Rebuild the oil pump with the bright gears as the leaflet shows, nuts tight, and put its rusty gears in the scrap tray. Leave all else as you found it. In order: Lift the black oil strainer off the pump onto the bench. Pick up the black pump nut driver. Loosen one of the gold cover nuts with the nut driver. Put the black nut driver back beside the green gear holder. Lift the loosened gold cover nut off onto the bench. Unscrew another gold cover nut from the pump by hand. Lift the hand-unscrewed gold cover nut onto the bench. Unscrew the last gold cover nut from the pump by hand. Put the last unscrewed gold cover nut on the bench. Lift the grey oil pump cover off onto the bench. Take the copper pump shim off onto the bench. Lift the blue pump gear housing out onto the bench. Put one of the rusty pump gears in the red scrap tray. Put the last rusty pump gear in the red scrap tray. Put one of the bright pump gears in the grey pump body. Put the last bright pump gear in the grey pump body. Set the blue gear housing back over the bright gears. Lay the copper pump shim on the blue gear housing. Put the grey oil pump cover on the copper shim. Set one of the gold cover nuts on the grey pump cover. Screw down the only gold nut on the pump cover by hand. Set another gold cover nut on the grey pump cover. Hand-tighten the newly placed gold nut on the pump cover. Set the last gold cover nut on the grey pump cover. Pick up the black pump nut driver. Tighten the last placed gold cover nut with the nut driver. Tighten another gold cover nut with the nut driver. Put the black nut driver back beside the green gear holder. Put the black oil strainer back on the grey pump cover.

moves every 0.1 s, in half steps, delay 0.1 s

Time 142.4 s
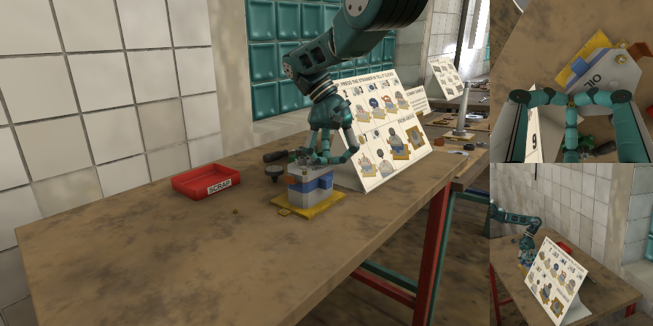C520 R546565416500600500419500559011t500486636i512507637m488507637e551485367

Rt500507495i490494492m510494492
R500500500500486500500t500503498i495497496m506496495
R500500500500446500500i495497497m506497496
R500498500500408500500
R500498500500388500500
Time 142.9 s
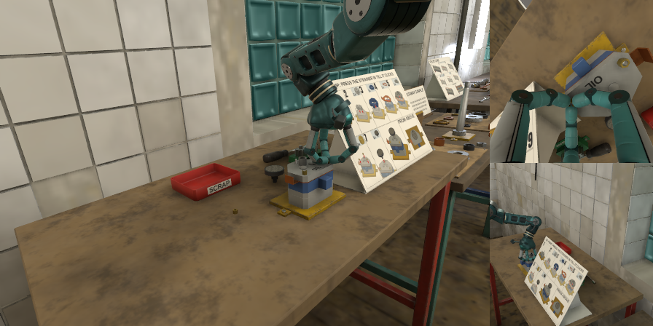C520 R546566416499600500407499538006t500489635i510506635m490506635e551492361

R499500498502384499500t500503498i494496496m507496496
R499500498502384499500t500504497i493496494m508496494
R502500499502398499500t500503498i495497496m505497496
R502500499500438500500t500501499i499499499m501499499
R500500500500488500500t500499500i501500500m499500500
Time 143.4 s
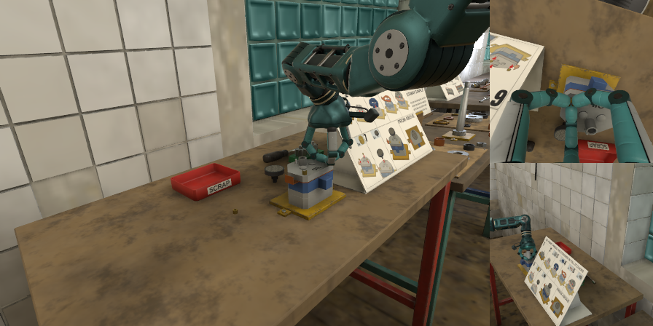C520 R546565416500600500415500447006t500489635i509505635m490506636e556506345

R499500498500548500500t500498500i502501500m499501500
R499500498500594500500t500498500i502501500m498501500
R500500500500614500500t500497500i502501500
R500500500500616500500m498501499
R501498502499614498500
